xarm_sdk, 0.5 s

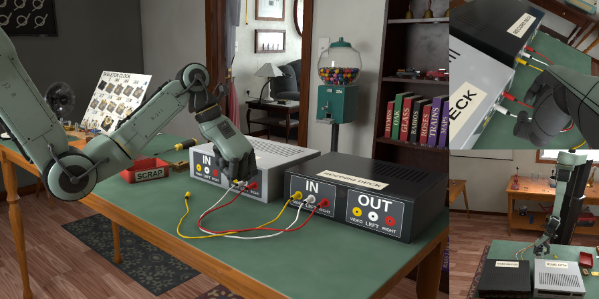R 553 285 75, -4 36 -93, 74 -61 -27, 9, tips 22 37 129, 24 76 130, 8 53 89, -13 48 80. Base. Camera 566 -686 405, -4 97 -26, 100 3 -1
arm.set_servo_cartesian([552.5, 285.0, 75.5, -163.8, -14.2, 46.3])
arm.set_gripper_position(64)
arm.move_thumb(22.2, 36.7, 129.0)
arm.move_index(23.5, 76.2, 130.5)
arm.move_middle(8.3, 52.8, 88.8)
arm.move_ring(-13.5, 48.1, 79.6)
base.move(0.0, 0.0, 0.0)

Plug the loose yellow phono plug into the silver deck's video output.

arm.set_servo_cartesian([452.5, 297.5, 68.6, -176.7, -15.5, 74.5])
arm.set_gripper_position(67)
arm.move_thumb(22.1, 36.7, 129.0)
arm.move_index(23.4, 75.9, 131.0)
arm.move_middle(8.3, 52.8, 89.0)
arm.move_ring(-13.5, 48.1, 79.7)
base.move(0.2, 0.0, 0.0)
